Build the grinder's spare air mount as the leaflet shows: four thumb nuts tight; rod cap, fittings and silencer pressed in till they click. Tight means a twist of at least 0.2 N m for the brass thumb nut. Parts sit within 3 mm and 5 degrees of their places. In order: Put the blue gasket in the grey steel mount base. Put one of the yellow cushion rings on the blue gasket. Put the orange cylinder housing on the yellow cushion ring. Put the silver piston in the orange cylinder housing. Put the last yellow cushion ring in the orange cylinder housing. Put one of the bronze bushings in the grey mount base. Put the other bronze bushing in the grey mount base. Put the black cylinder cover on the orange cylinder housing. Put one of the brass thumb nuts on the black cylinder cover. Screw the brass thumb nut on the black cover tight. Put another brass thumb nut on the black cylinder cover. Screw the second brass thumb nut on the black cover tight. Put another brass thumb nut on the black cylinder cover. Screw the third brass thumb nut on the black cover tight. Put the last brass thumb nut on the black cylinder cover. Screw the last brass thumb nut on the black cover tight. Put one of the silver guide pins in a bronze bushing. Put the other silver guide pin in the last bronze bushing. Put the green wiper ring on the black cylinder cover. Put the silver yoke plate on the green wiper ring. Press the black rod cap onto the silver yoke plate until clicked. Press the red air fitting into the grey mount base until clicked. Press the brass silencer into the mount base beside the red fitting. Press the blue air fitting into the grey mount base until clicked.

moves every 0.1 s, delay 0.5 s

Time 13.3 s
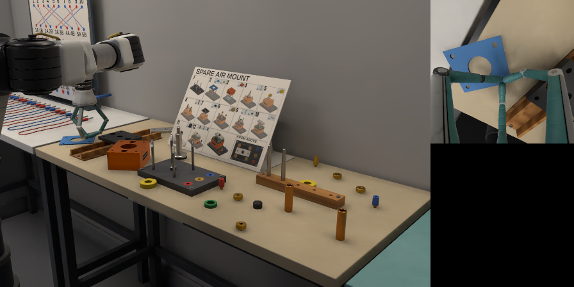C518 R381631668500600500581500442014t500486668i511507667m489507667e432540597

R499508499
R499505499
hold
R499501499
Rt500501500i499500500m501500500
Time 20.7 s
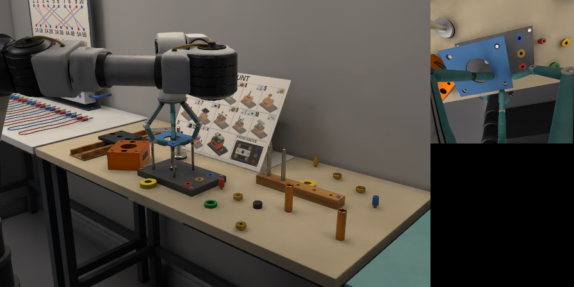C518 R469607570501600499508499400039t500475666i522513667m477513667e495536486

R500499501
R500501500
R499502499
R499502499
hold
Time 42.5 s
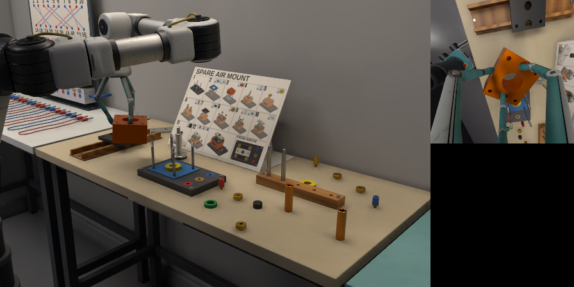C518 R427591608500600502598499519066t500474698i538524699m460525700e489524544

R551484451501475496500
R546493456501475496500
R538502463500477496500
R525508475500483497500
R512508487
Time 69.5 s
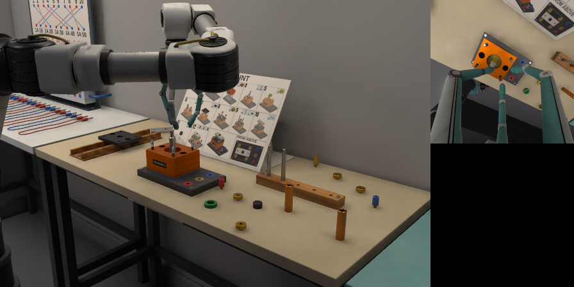C518 R477587575500600500573500431047t500470699i526515699m475515699e496534488

R558509452t500503499i495497499m504497499
R558509452t500498501i504502501m497502501
R559508452e487504474
R559508452t500499501i503502501
R558508451
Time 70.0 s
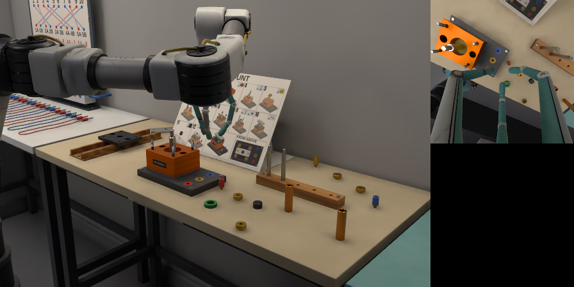C518 R501591556500600500573500431029t500478699i517510699m482510698e490536468

R557510452
R553517455500500500500e495502492
R547524461e498503497
R532523473
R517516485
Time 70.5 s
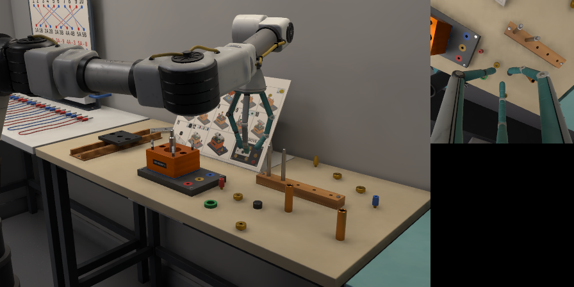C518 R525595538500600500573500431034t500476700i520511700m480512699e485537458

R505508494
hold
R499500499
hold
hold
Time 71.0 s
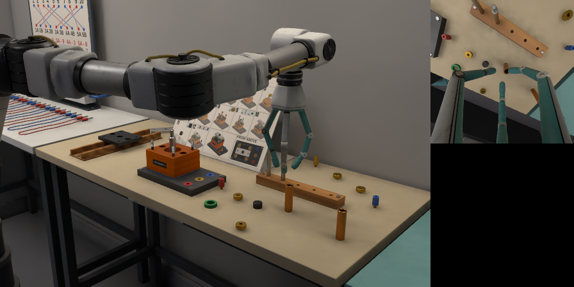C518 R543603523499600500573501431034t500476700i520512700m480512699e483537456

hold
R498513500
R498526500
R498528499
R498519499t500503500i497498500m502499501
Rt500509500i492496500m506496501
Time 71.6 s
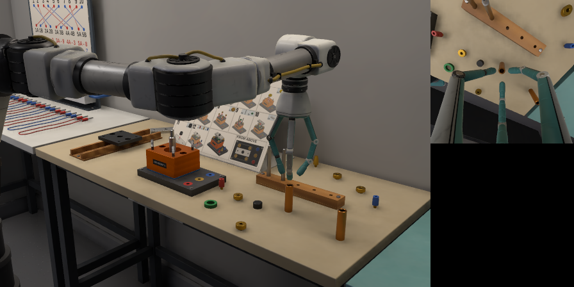C518 R544604522500600500573500431034t500476700i520512700m480512699e483537456

R498503500t500512500i489494500m510494500
Rt500502499i497498499m504498499
Rt500506498i492495497m509495497
Rt500511496i486492494m514492494
Rt500514495i483490493m517490493
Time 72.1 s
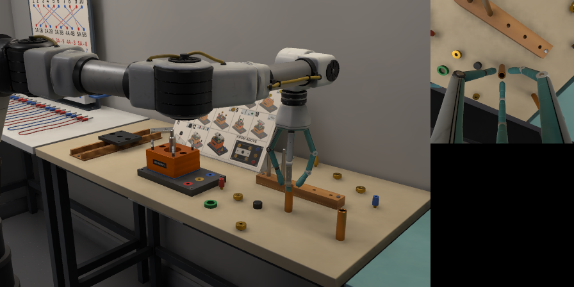C518 R544612522500600500573500431027t500480700i517510700m482511700e483537455

Rt500512496
Rm517490493
Ri483492493
hold
hold
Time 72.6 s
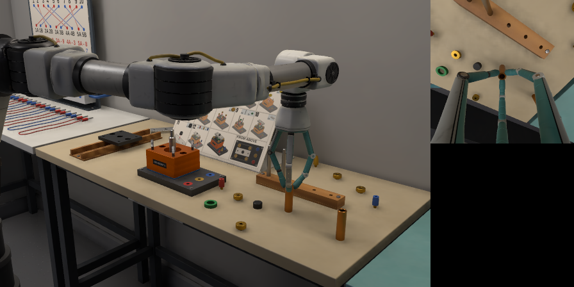C518 R544613522500600500573500431015t500487698i512506699m487507699e483537455

R499494499
R496489501
R486476510500500499500e500502500
R472465520m518491493e501501502
R459460532e503500505
R450463538e506500510
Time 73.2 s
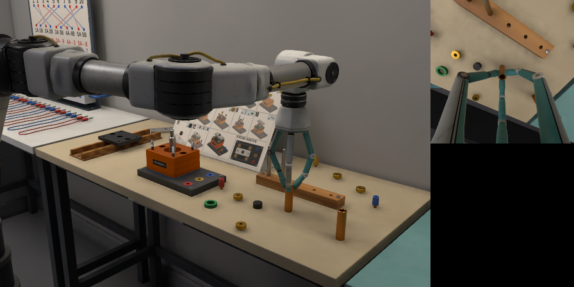C518 R544613522500600500573500431015t500487698i512506699m487507699e483537455

R445467543
R443470544t500510497i482493494
R442471544
R442472544499500501500
R442472545
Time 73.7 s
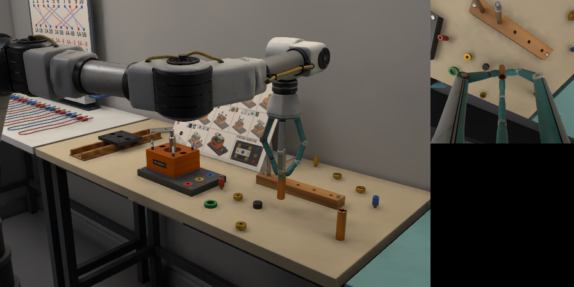C518 R536603529501600500573499431015t500487698i512506699m487507699e483537456

R442472545
R442472545
R442472544500500500500
R442472544i483493493m518492493
R442472544
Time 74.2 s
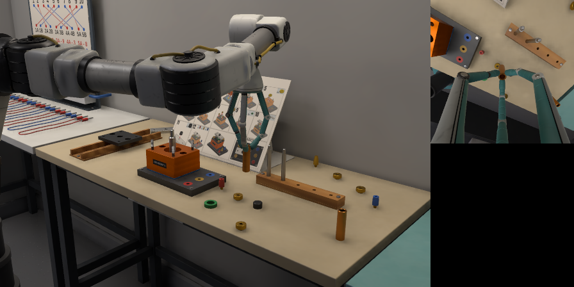C518 R514592546501600499573499431015t500487698i511507699m487507699e488536464

R442472544
R442472544
R442473545i483493493m518490493
R442476544e504487564
R445491543499500500500
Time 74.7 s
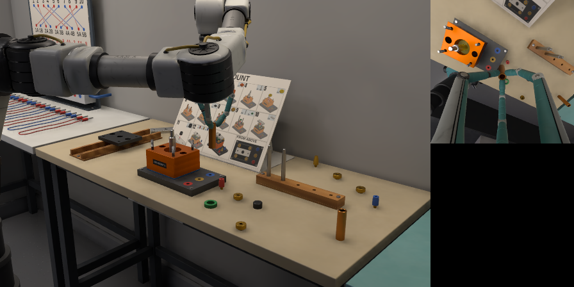C518 R492581564501600499573498431015t500487698i511507699m487508699e494533482

R449509538
R463535527
R477551516e500509509
R489548505
R496533501m518489492
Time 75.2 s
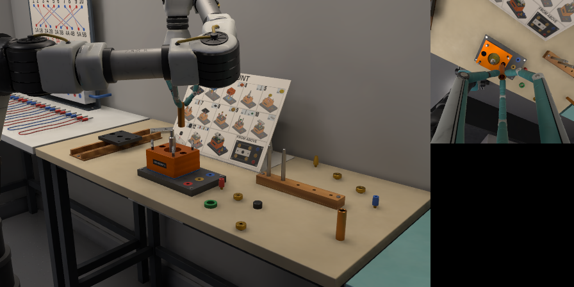C518 R470572582501600499573498431015t500487698i511507699m487509699e497529508

R498518500
R498509499
R498504499m517490493
hold
R499500500
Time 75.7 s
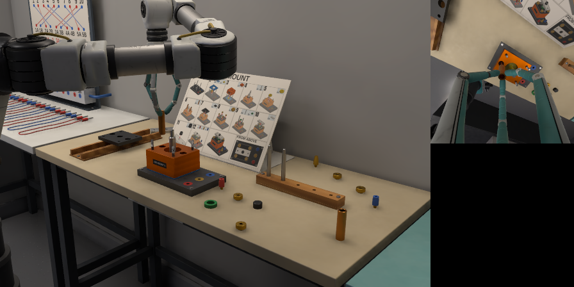C518 R459586591501600497573497431015t500487698i511507699m487508699e497532516

hold
hold
Rm519491492
Ri485490494m520493493
hold
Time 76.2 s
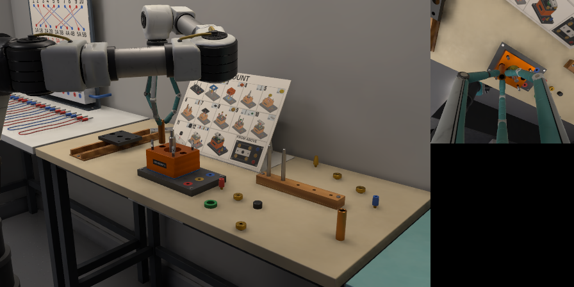C518 R458589591501600498573498431015t500487698i510507699m487508699e497532515

R498499499
R498501499500500501500
R499505499499500501500
R499508500
R499512500t499510497i485489493m520493492
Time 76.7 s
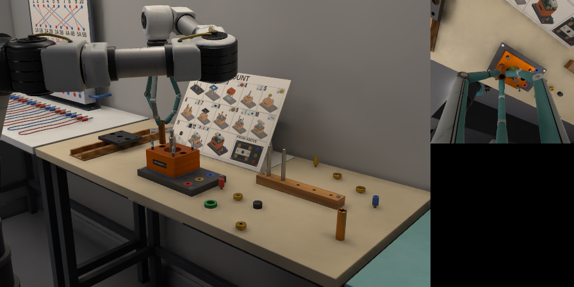C518 R459590592501600498573498431015t500487698i510508699m487507699e497532515

R499518500
R499525499
R499530499
R499532499t499511496i483493493m516489493
R498527499
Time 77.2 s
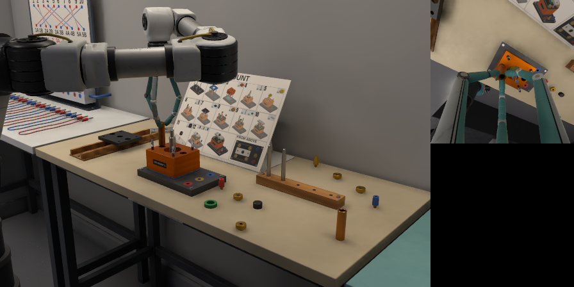C518 R459592592500600497573498431015t500487698i510508699m487507699e497533515

R498520499i482494493m515488493
R498511499
R499505499
hold
hold
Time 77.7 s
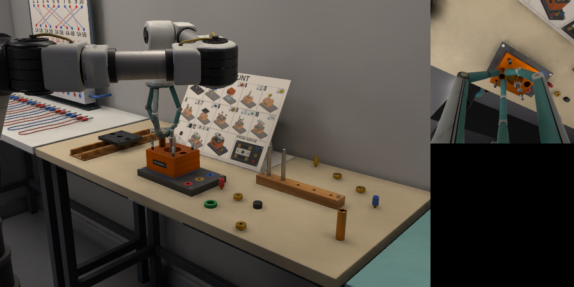C518 R459603592500600497573498431014t500487699i512505699m489509699e497536514

hold
Ri484494494
Rt500508497i488496495m512491495
Rt500503499i496499499m504497499
Rt500499500i501500500m500501500
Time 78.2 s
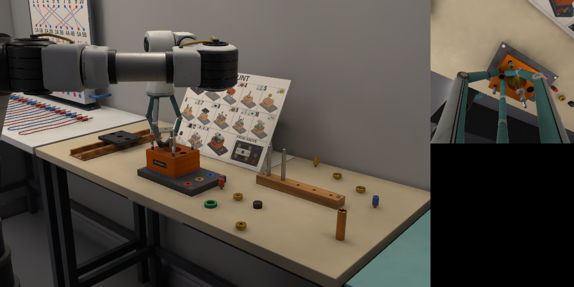C518 R459607592500600497573498431014t500487698i511506699m488508699e497537514

Rt500499500i501501500m499501500
Rt500498500i502501500m499501500
Rt500498500i502501500m499501500
Rt500497500i504502501m497502500
hold
Ri504502501
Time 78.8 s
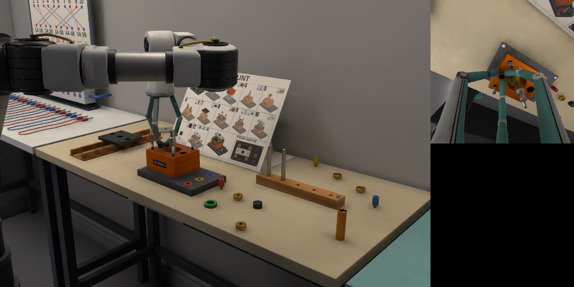C518 R459607591500600497573498431018t500485699i512507699m486509699e497537514

Rm500500499
R499496499m501500500
R502477497500504500500i503502500
R506455493500509500500
R515441484500514500500t500499500i502501500m499500500
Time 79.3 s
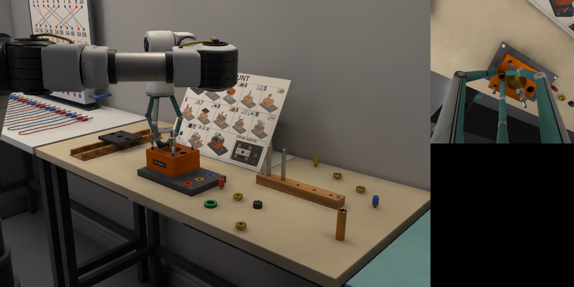C518 R459607591500600497573498431025t500481699i515508699m483511699e497537514

R525441473500516499500t500496500i503501500m497501500
R536453463500517499500t500496501i502501501
R544466455500517499500
R549480450500516499500i501501500m499500500
R551490447500515500500
R552498447500514500500
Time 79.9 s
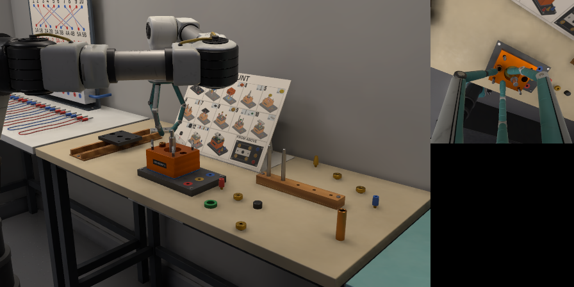C518 R463592588500600497564498423029t500480699i519510699m482511699e497534509

R552503447500513499500e486505438
R553506447500512499500e483507442
R552507446500512499500e481508446
R553508446500512499500e480507450
R552508446500512499500e480505456
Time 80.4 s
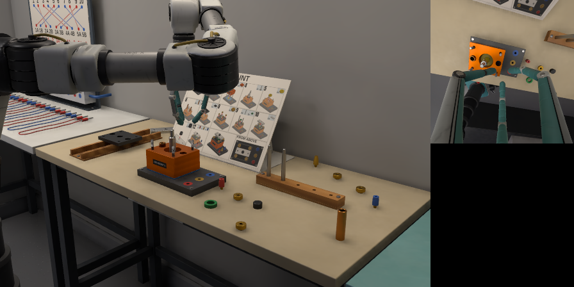C518 R482584569499600498546499411034t500477700i520512699m480512699e495533485

R553508447500512499500e481504462
R553508447500513499500e482503467
R553508446500513499500e482503469
R553507446500513499500e484502474
R552507446500512499500e488502481
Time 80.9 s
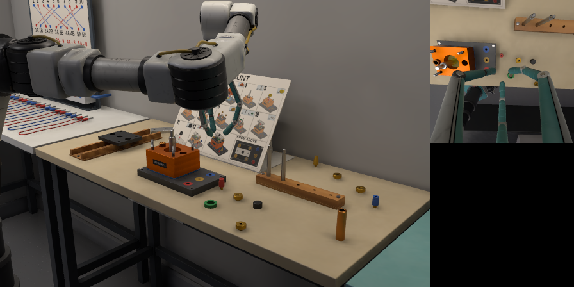C518 R504587548500600499530499405034t500477700i520512699m480512699e488536464

R552507446500512499500e490501485
R553508447500512499500e493501490
R553508446500512499500e495500493
R553508447500512499500e498500498
R552509447500513499500e501500502
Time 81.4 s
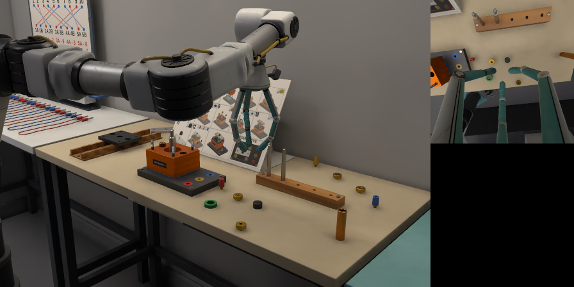C518 R525591527499600499513499401034t500477700i520512699m480512699e481537452

R552510447500513499500
R552512447500513498500
R550518449500513498500
R545523453500513498500
R532521467499510499500
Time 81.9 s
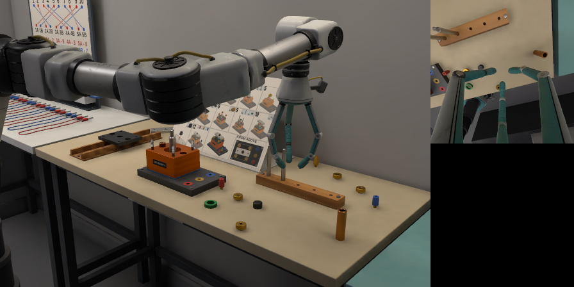C518 R547594507499600500497500400034t500477700i520512699m480512699e479537450

R517515481499506499500
R506507493
hold
hold
hold
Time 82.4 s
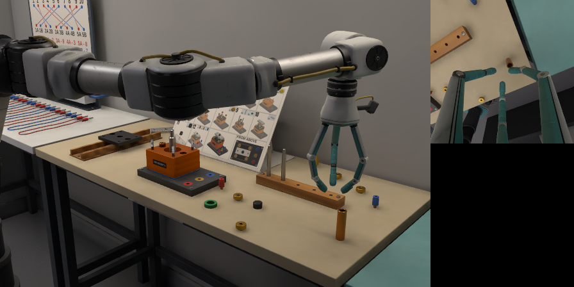C518 R566602488499600501479500402034t500477700i520512699m480512699e482536454

hold
hold
hold
R498498501
hold
hold
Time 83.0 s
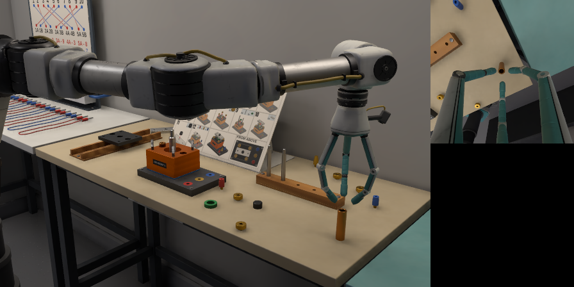C518 R568604486500600500477500403034t500477700i520512699m480512699e482536455

R498513501e504508506
R497526502
R497527502
R497519501t500503500i498499501m501499501
R498509500t500509500i493496501m506496501
Rt500512500i490494500m510494500
Rt500503499i496498499m504498499
Rt500507498i491495497m509495497
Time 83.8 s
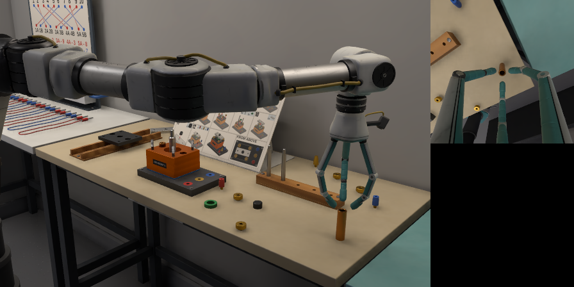C518 R568610486500600499477500403034t500477700i520512699m480512699e482538454

R498499500t500511496i485491494m514492494
Rt500514495i482490493m517490493
hold
hold
R498495500t500511496m517490493
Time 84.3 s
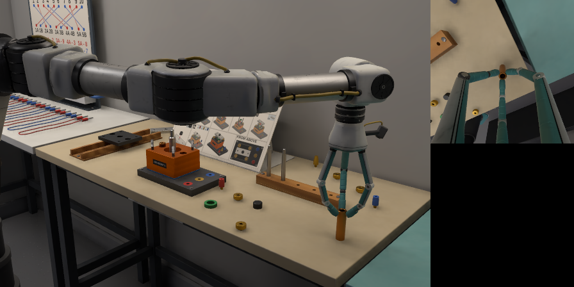C518 R568613486500600500477500403017t500486699i514508699m487508699e482539454

R496489502
R484480514
R470472527
R456470539e492499488
R449473546e492502489
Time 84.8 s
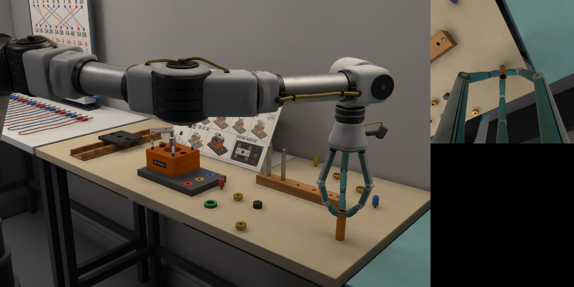C518 R568613486500600500477500403014t500488698i513507699m488508699e482539454

R446477550e495502493
R445480551e498501497
R445482552e501501502
R444484552e502501503
R444484552e505501507
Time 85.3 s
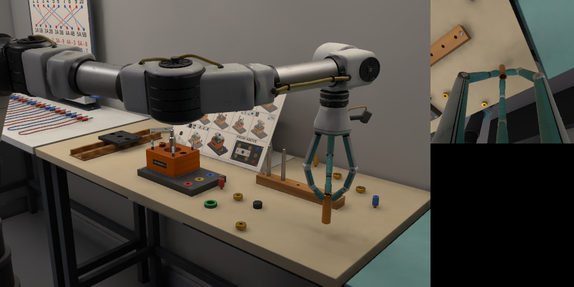C518 R557604497501600499477500403014t500488698i513507699m488508699e479538450

R444484552e508499511
R444484551e511499516
R444484551i482492493e513498520
R444484552e515499523
R444484552
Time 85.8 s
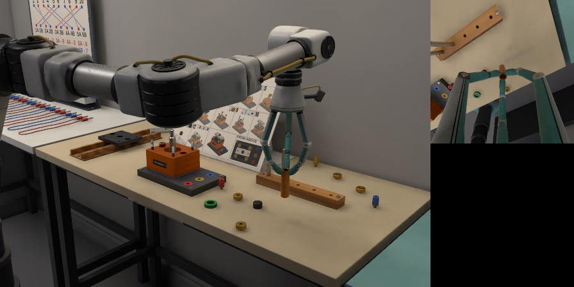C518 R536597517501600499477500403014t500488698i513507699m488508699e479538449

R444484551
R444484551
R444485551
R444485551t500510497i483489493
R443486551
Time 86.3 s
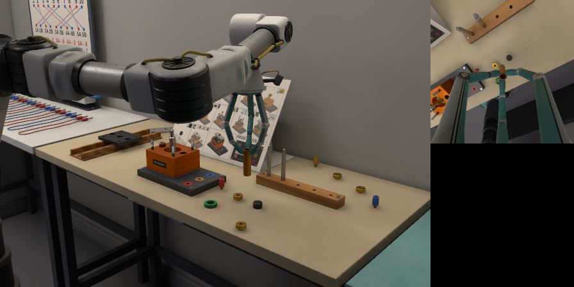C518 R514592538501600499477500403014t500488698i512508699m488508699e484538456

R444489551
R444495551
R448502547
R462507533
R478509518
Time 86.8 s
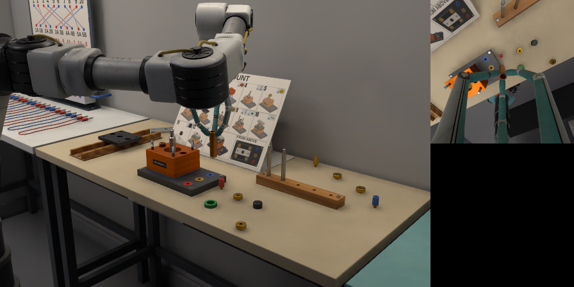C518 R493586559501600499477500403015t500488699i512507699m488507699e491535473

R490508506
R496506501
R498504500
hold
hold
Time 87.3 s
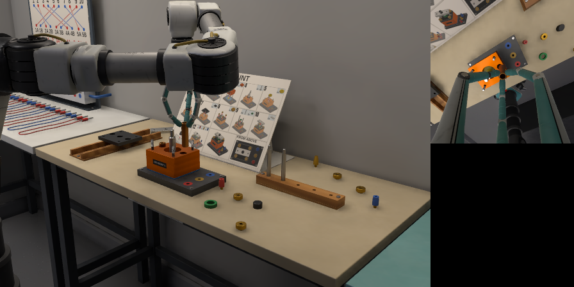C518 R476587575500600499477499403015t500488699i512507699m488507699e496533491

hold
hold
hold
hold
R499499498
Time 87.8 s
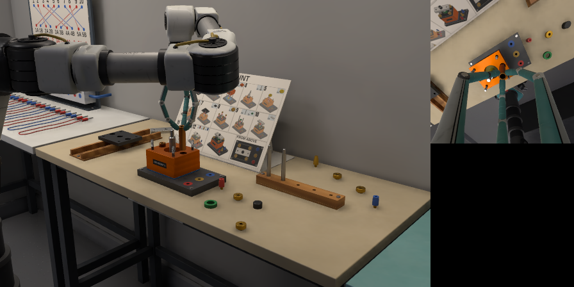C518 R475589576500600500477500403015t500488699i512507699m488507699e496534492

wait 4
R499501500499500500500
R499504500498500500500
R499508500
R499511500
R499518499
R499525499
R498530499
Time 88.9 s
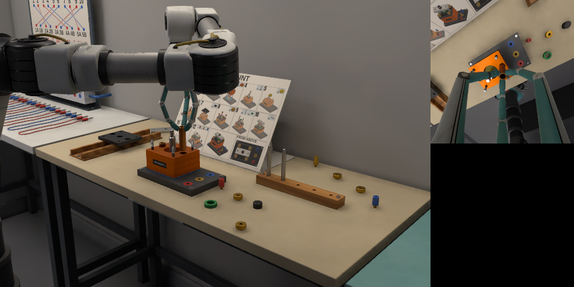C518 R475590575500600499477499403015t500488699i512507699m488507699e496534492

R499532499
R499527499
R499520499
hold
R498505499
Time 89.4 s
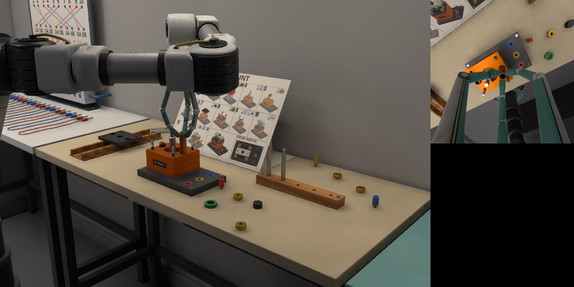C518 R475597575500600498477498403014t500488699i512507699m488507699e496535491

hold
hold
hold
Rt500506498i491495497m508495497
Rt500501500i499500500m500500501
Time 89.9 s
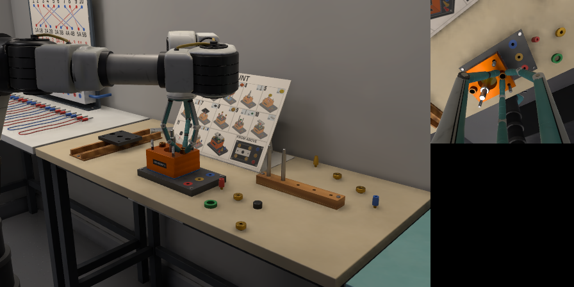C518 R475606575500600498477498403014t500488699i512507699m488507699e496536491

Rt500499500i501501500m499500500
Rt500499500i501501500m499501500
Rt500498500i501501500m498501500
Rt500497500i502501500m498502500
Rt500494500i504502500m495503500
Rt500493500m494503500
Rt500493501m494503500
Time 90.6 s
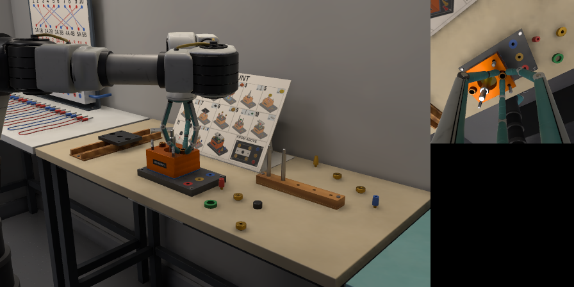C518 R475607575500600498477498403019t500485699i514508700m486508699e496536491

Ri501501500
R497488503500497499500m500500501
R493468508500490500500t500497501m502499500
R484457520500484500500t500493500i506504500m496502500
R472459534500480500500t500490500i511506500m491505500
R463474546500479500500t500487500i514508500m486508500e503492559
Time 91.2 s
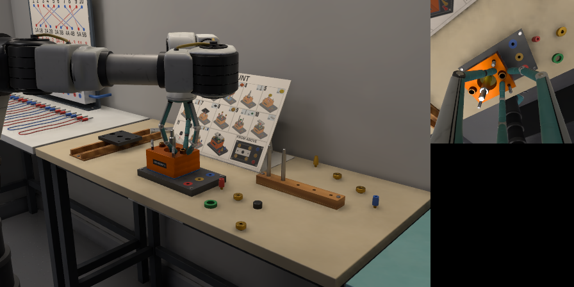C518 R475607575500600498477498403032t500478699i518510700m479512699e496536490

R457488554500480500500t500485500i515509500m485509500e500492566
R455498556500481500500t500484500i515509500m485509500e496493568
R454502557501482500500t500483500i515509500m485509500e491496570
R453504558501483500500t500484500i515508500m485508500e488497567
R453505558501483500500t500484500i515508500m485508500e483500568
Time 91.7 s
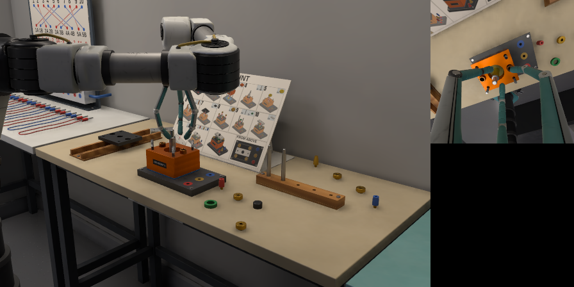C518 R469595584500600498496498400055t500465700i529517700m471517700e497535503

R453506558501483500500t500484500i515509500m485508500e479501567
R453507558501482501500t500488499i511507499m489507499e476503564
R454506558501482501500e472502562
R454506558502482500500
R453506558502483500500
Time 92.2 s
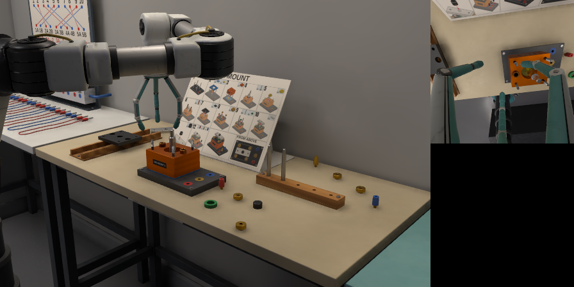C518 R451595607501600498521498402111t500438700i553531700m446531700e494532532

R453506558502483500500
R453508557501483500500
R454510557501482500500
R457519552502481500500
R464533544502480500500
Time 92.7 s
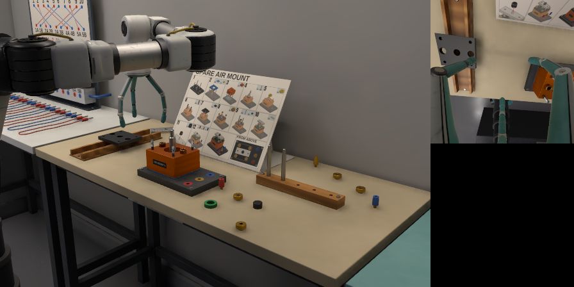C518 R434598631500600499544499410136t500426699i564537699m435537699e482532558

R474537531502482500500
R485530518
R492517508
hold
hold
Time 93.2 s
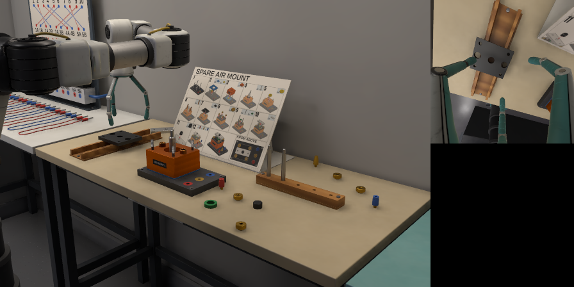C518 R417605653500600499565499424136t500426699i564538699m435538699e464535578

hold
hold
hold
R499514499
R499526499
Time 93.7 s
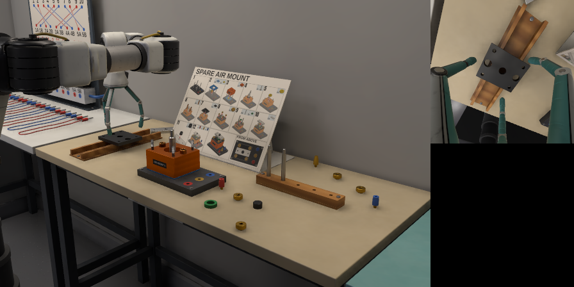C518 R413613658500600500573500431136t500426699i564538699m435538699e460539582

R499528499
R499519499t500504500i497498500m504498500
R499509499t500510500i492495500m508495500
Rt500513500i489493500m512493500
Rt500513500i489493500m512493500
Rt500502501i498499501m502499501
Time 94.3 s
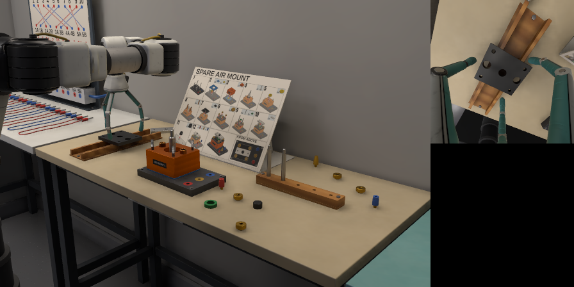C518 R413619658500600500572500431136t500426699i564538699m435538699e460542582

Rt500510501i487494501m513493501
Rt500519500i475487500m525486500
R499500499t500526499i467482498m533482498
hold
Rt500520499i466485497m534485497
hold
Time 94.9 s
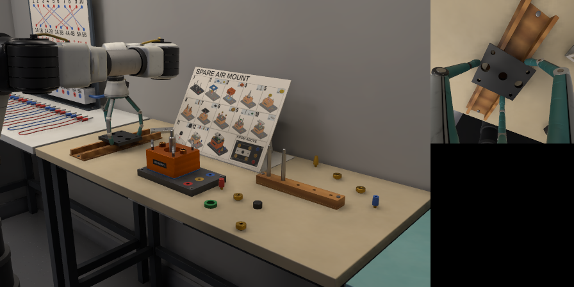C518 R413621658500600500572500431116t500436700i557532699m444532699e460543582

R499499499i466486497
R499496499t500519499m535486497
R501490497
R506475489i465487497
R514460479
R522454467i465487497m534486497
R529455457
R533462451i465488497m534488497
